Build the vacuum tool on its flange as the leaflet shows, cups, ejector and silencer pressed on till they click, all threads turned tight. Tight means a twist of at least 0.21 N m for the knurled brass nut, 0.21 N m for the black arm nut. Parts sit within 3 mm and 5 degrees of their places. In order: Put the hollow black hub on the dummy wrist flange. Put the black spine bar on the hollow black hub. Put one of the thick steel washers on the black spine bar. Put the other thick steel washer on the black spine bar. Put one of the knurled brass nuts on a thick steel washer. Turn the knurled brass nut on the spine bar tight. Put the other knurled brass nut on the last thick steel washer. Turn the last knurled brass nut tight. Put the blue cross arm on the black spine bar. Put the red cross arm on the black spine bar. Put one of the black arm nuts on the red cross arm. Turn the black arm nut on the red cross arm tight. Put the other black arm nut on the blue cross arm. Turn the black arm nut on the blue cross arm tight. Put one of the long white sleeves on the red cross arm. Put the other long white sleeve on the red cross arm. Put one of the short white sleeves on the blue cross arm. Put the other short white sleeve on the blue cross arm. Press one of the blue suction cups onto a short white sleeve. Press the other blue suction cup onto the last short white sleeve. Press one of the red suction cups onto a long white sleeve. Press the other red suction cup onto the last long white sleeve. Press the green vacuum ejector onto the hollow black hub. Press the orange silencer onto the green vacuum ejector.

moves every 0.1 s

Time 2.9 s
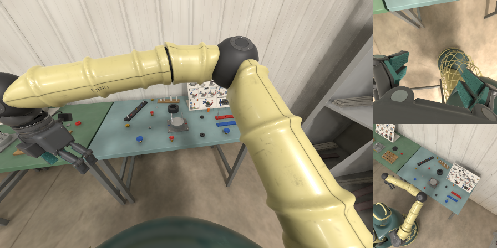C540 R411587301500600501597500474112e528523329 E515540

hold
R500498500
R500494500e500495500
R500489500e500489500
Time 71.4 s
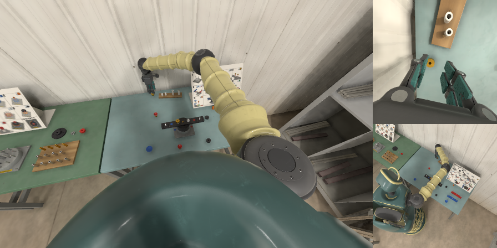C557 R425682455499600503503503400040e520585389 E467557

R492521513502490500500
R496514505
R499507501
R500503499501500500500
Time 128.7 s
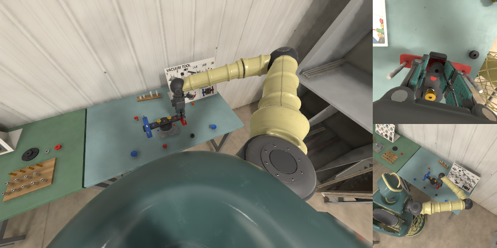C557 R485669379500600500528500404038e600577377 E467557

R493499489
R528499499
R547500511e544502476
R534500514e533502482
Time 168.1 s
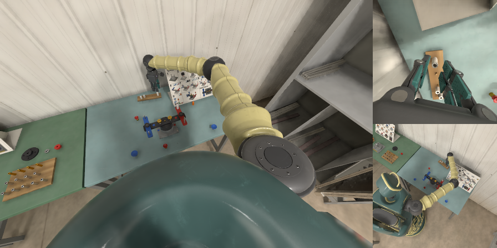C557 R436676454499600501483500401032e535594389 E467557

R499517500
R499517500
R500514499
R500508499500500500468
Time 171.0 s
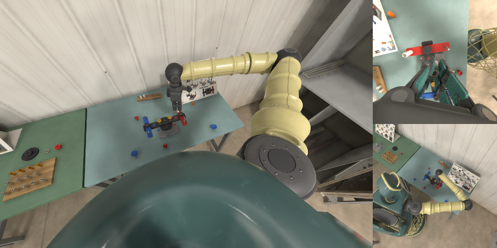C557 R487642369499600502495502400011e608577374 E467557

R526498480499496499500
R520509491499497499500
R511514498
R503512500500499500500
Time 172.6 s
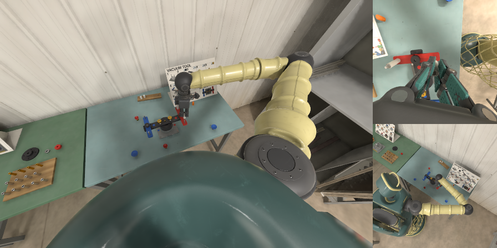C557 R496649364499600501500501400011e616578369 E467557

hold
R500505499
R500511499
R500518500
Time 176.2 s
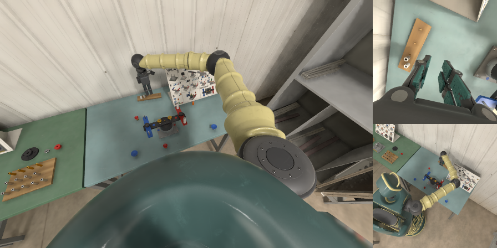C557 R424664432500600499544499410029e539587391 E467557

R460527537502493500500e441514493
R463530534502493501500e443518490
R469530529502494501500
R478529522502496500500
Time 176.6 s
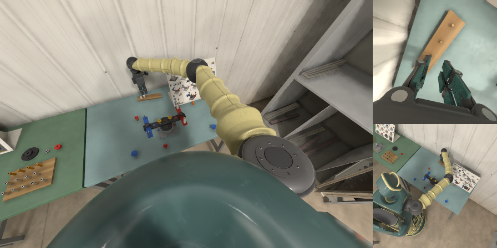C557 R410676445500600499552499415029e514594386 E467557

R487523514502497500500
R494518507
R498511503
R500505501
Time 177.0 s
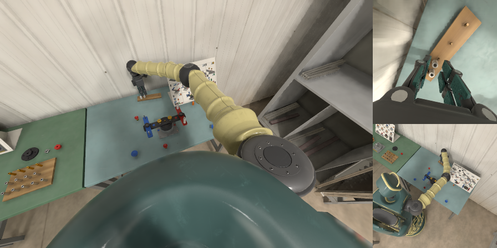C557 R407682448500600500554500416029e505599383 E467557

hold
hold
hold
R501506500
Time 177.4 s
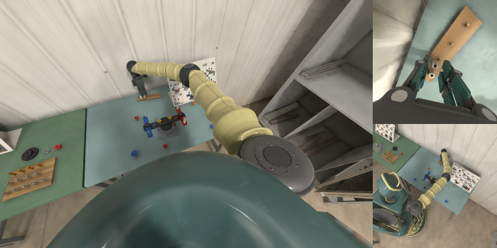C557 R407683448499600501554501416029e505599383 E467557

R501513500
R500515499
R500511500500500500471
R500505499
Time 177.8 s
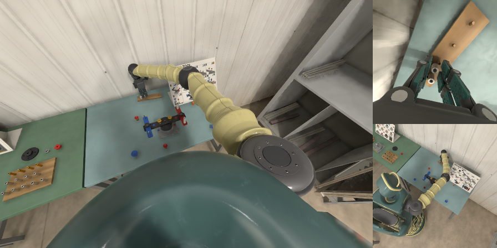C557 R407688448500600500554500416016e504601382 E467557

R500501499
hold
hold
hold
R500493499
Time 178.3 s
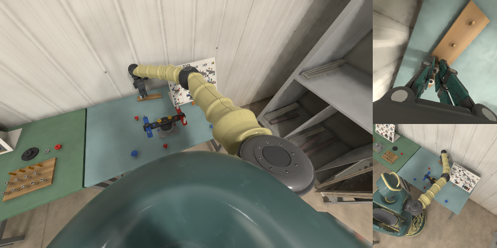C557 R407688448500600500554501416013e504602382 E467557

R500485496
R503474487500499500500
R507468475500497500500
R511463462500495500500
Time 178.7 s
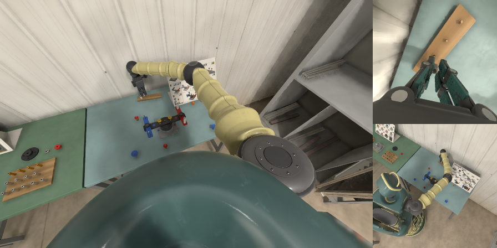C557 R409679443499600502556502417013e512596386 E467557

R514463452499493500500e544482512
R515466447498493500500e541485509
R515469444498493500500e536485507
R515472443498492499500e530485505
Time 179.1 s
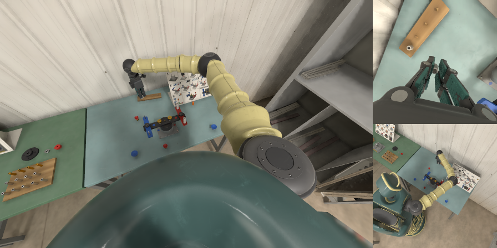C557 R415665421499600502564503423013e530588390 E467557

R516473441498492499500e527486504
R517476441498492499500e526490502
R517479440499492499500e522493501
R516484441499492500500
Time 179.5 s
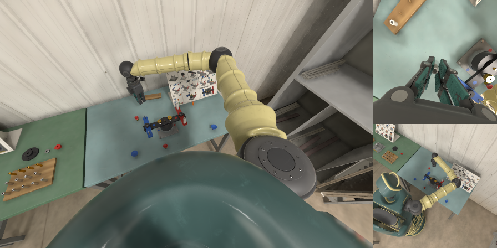C557 R422655396499600502572502431013e542583391 E467557

R515490443499493499500
R513497452498494499500
R510504463498495499500
R505509478499497500500
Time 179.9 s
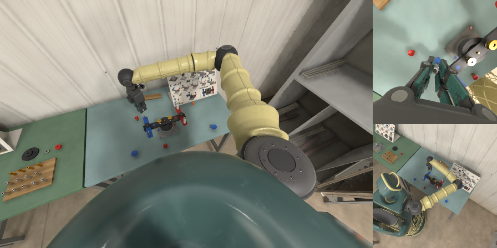C557 R428653376499600501578501438013e546582391 E467557

R502511489e500510499
Re500509499
hold
hold
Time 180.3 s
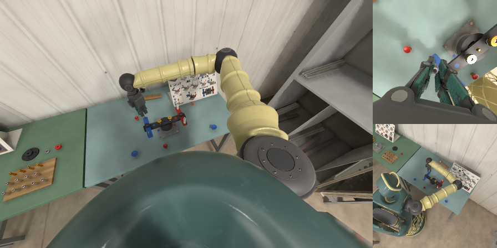C557 R428656373499600501579501439013e546585391 E467557

R500500499
hold
R500503500
R500506500
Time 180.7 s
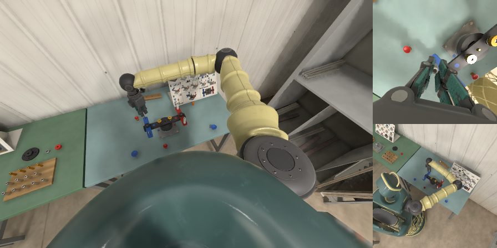C557 R428657373499600501579501439013e547585391 E467557

R499506500
R499505500
R500505499
R500506499
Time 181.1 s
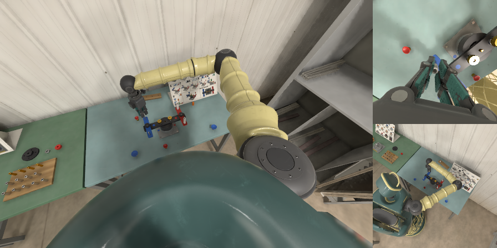C557 R428659373499600501579501439013e546586391 E467557

hold
hold
hold
R500504500
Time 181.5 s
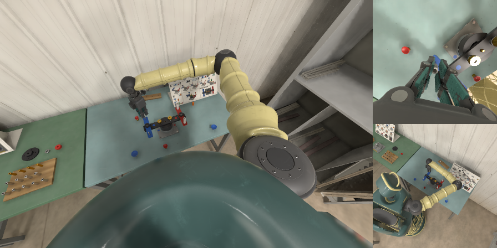C557 R428660373499600501579501439013e546586391 E467557

R500508500
R500513500
R500515500
R500512500
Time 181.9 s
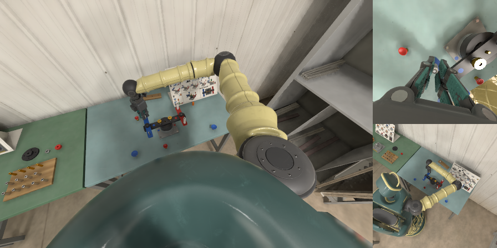C557 R428666373499600501579501439013e546588390 E467557

R500507500
hold
R500501500
hold
hold
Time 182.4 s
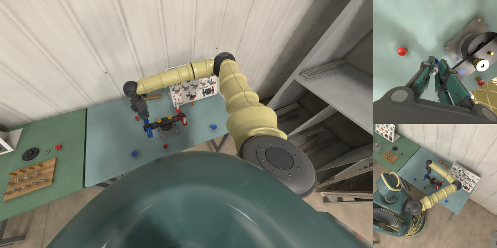C557 R428667373499600501579501439013e546589390 E467557

R500500500500500500516
hold
hold
hold
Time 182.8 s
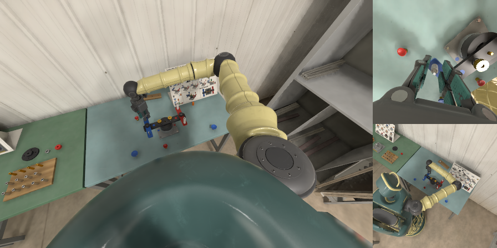C557 R428667373499600501579501439029e546589390 E467557

R500496499
R500489500
R496481508500504500500
R491475521500511500500e494492501
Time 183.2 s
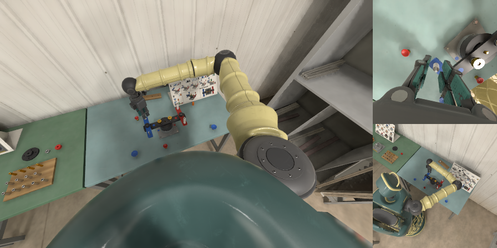C557 R427661376499600501576501435029e546587391 E467557

R485479535500520499500e491494501
R480489548500527500500e485499500
R478498555500531500500
R477506557500533500500
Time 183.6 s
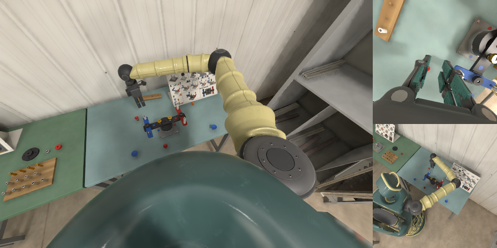C557 R420657394499600500550500413029e540586391 E467557

R477511556501532500500
R477514555501532500500e470509497
R478518555501531500500e468513495
R479522554501531500500e465515493
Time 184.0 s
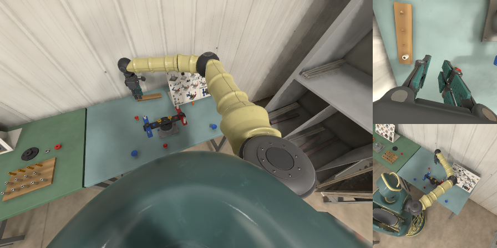C557 R410663421500600499499499400029e526589389 E467557

R479525553502530501500
R480529549502528500500
R483531541502524500500
R487531530502518500500
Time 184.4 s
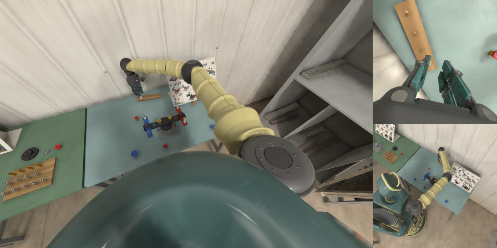C557 R402675440500600499461499408029e508595385 E467557

R492527519502511501500
R497520509502506501500
R499512503
hold
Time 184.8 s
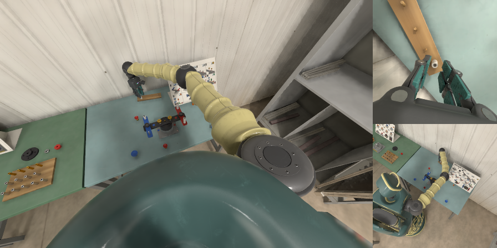C557 R400682444499600500454499411029e500600381 E467557

hold
R500500500
hold
R500504500
R500510499
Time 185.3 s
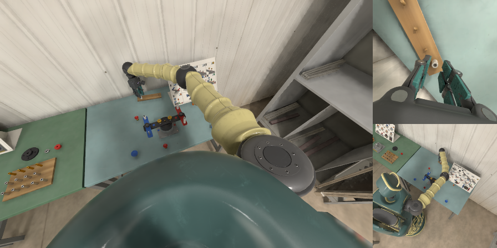C557 R400683444499600500454500411029e500600381 E467557

R500514499
R500513500
R500508500500500500471
hold
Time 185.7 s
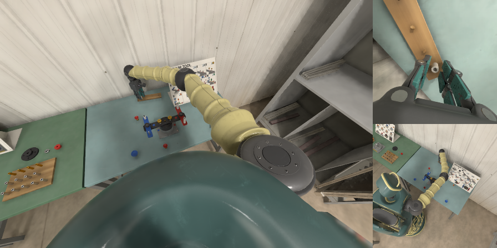C557 R401688444499600500454500411026e499603380 E467557

hold
hold
hold
hold
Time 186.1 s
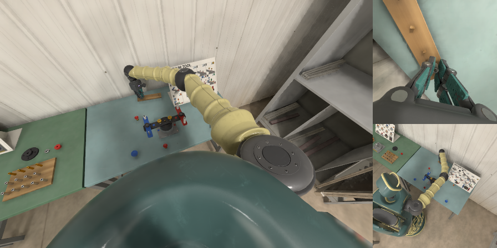C557 R401688444499600500454500411011e499603380 E467557

hold
hold
R500493498500499500500
R502485494500498500500
R507474483500494500500
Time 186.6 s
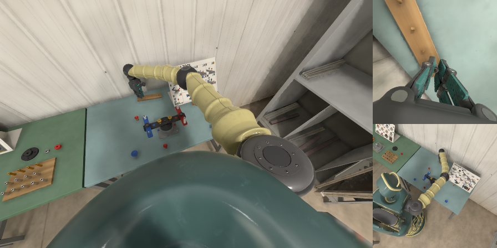C557 R401684442499600501456500410010e501601381 E467557

R512467471500489500500
R517465459500484500500e545483516
R520466451499480499500e545485513
R521470445498479499500
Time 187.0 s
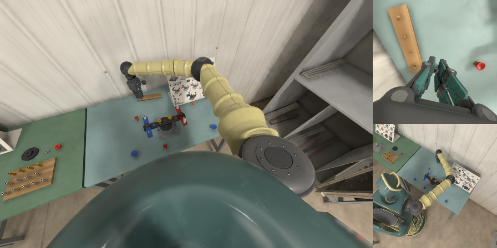C557 R408670424499600502480502402010e520593388 E467557

R522472444498478499500
R523474442498477499500
R523476441498477499500e532489504
R523479441499477499500e528493502
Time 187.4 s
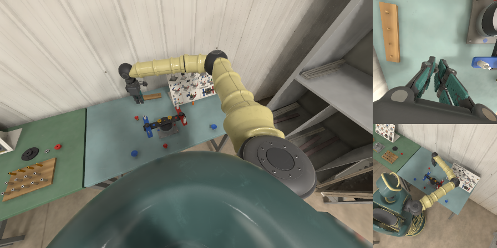C557 R418659399499600502513502401010e536587391 E467557

R523481441499477499500
R523483440498477499500
R524485439498476499500e519493501
R524487439499476499500e514496500
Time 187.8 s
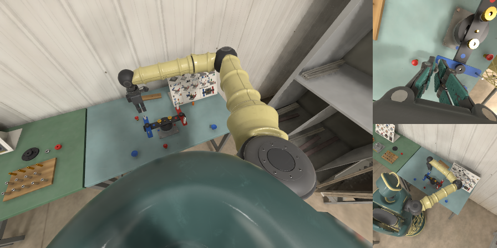C557 R428652374498600502546502411010e546583391 E467557

R524489439499476499500e511496500
R523493440499477499500e507496500
R522499442499478499500e504500500
R519505452499481499500e499503499
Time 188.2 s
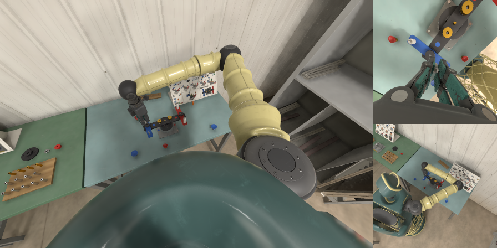C557 R438650349498600502572502431010e550581391 E467557

R515512463499485499500e498508499
R508514478499491499500
R503513489
R500507497499499500500
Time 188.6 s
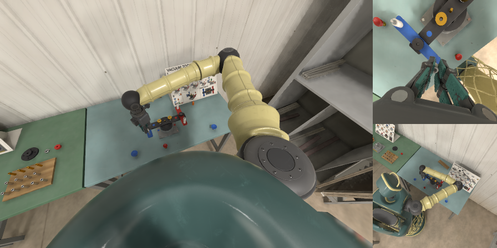C557 R441656341500600501579501439010e549584391 E467557

R500503499
hold
hold
R500502500
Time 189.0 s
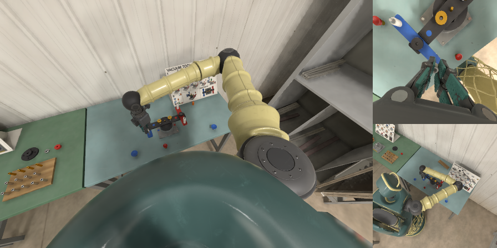C557 R441656341499600500579501439010e549585391 E467557

R499505500
R499506500
R500505500
R500505499
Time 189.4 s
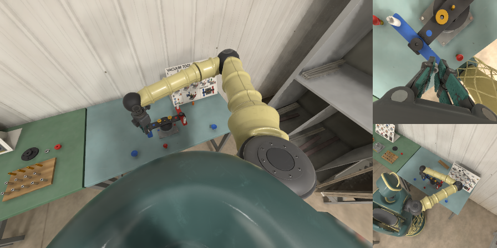C557 R441658341499600500579501439010e549586391 E467557

R500505499
hold
R500501500
hold
hold
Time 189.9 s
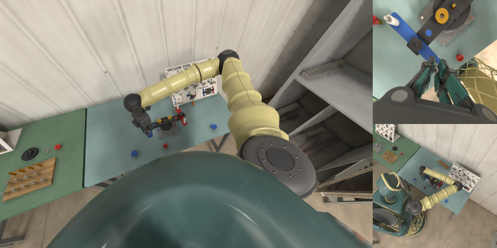C557 R441660341499600500579501439010e549586391 E467557

R500504500
R500509500
R500513500
R500514500
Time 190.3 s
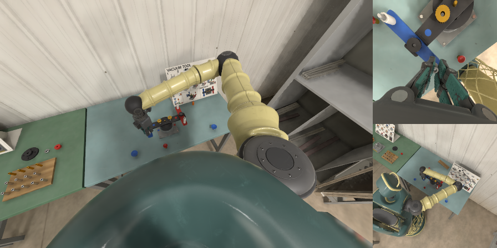C557 R441664341499600500579501439010e549588391 E467557

R501512500e502508499
R501508500e502507499
hold
hold
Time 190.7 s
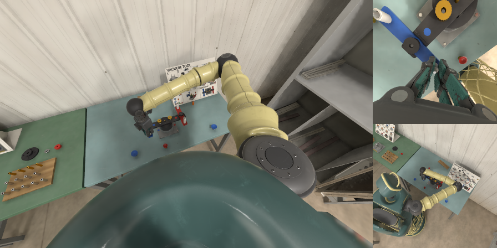C557 R441667341499600500579501439010e549590390 E467557

hold
R500500501500500500519
hold
R500500500
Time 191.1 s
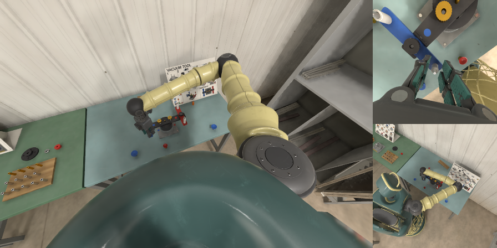C557 R441667342499600500579501439030e549590390 E467557

R500500499
R500497499
R500491499
R496482497
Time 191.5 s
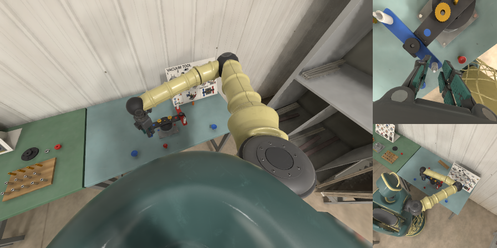C557 R441664341499600500579501439030e550589390 E467557

R491474492
R481478482500500499530e475493502
R471493472e457503499
R464513466e448515496
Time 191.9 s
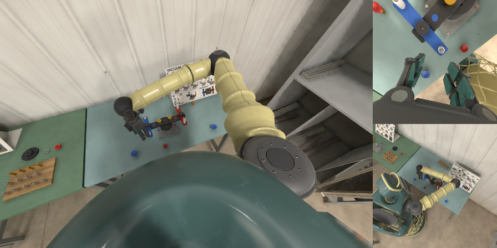C557 R433658334500600500579501439055e538587391 E467557

R464528465e447523492
R468537468e453526490
R473541472e460528488
R479540478e471527489
